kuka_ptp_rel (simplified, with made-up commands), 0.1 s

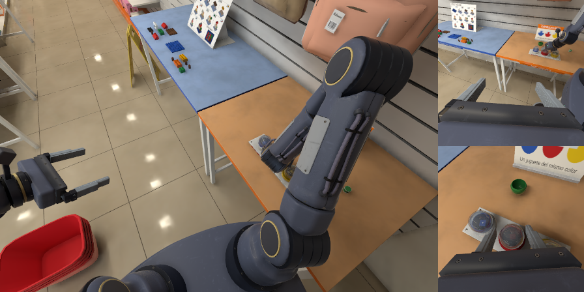R joints 14 29 -12 139 -142 45 -18, 363 -404 58, 42 -52 -74, -77 -64 0, 63. L joints 24 -3 -2 124 50 60 57, 382 198 282, 43 -75 -50, -89 -46 -6, 110. Torso joints 534. Base. Camera 40 -25 717, 54 -20 -82, -34 -94 0

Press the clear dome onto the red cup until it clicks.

R: PTP_REL {A1 -0.92, A2 -2.06, A3 -0.35, A4 0.40, A5 1.75, A6 -1.06, A7 -1.98}
L: PTP_REL {A1 -0.01, A2 -0.05, A3 0.01, A4 0.02, A5 -0.01, A6 0.00, A7 0.03}
